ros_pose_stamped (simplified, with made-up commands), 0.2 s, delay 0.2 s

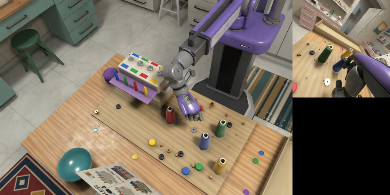R 637 76 127, 0 7 -100, 42 90 7, 20, tips 17 21 105, 17 75 105, 6 37 87, -9 31 78, -18 32 70. Base. Camera 1132 288 1037, -42 -40 -81, -56 82 -11
pose: {position: {x: 0.6375, y: 0.0760, z: 0.1269}, orientation: {x: -0.217, y: -0.975, z: -0.035, w: 0.008}}
gripper: {position: 0.0198}
thumb: {thumb_x: 0.0171, thumb_y: 0.0210, thumb_z: 0.1049}
index: {index_x: 0.0170, index_y: 0.0750, index_z: 0.1054}
middle: {middle_x: 0.0059, middle_y: 0.0367, middle_z: 0.0869}
ring: {ring_x: -0.0086, ring_y: 0.0312, ring_z: 0.0783}
little: {little_x: -0.0182, little_y: 0.0322, little_z: 0.0701}
base: {forward: 0.0000, left: 0.0000, turn_left: 0.000}

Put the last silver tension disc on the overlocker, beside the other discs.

pose: {position: {x: 0.6439, y: 0.0866, z: 0.0589}, orientation: {x: -0.173, y: -0.984, z: -0.029, w: -0.004}}
gripper: {position: 0.0199}
thumb: {thumb_x: 0.0170, thumb_y: 0.0209, thumb_z: 0.1049}
index: {index_x: 0.0169, index_y: 0.0750, index_z: 0.1054}
middle: {middle_x: 0.0059, middle_y: 0.0368, middle_z: 0.0870}
ring: {ring_x: -0.0084, ring_y: 0.0316, ring_z: 0.0775}
little: {little_x: -0.0181, little_y: 0.0324, little_z: 0.0707}
base: {forward: 0.0000, left: 0.0001, turn_left: 0.000}
